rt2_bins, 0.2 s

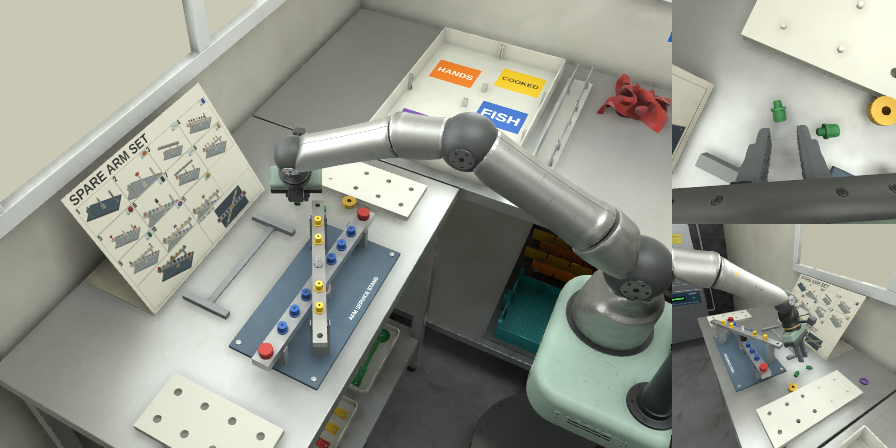R 747 -4 47, 20 -36 -91, -87 -49 0, 25. Camera 168 891 1089, 32 -60 -73, -88 -48 0

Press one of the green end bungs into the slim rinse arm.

0 130 125 123 129 129 128 197
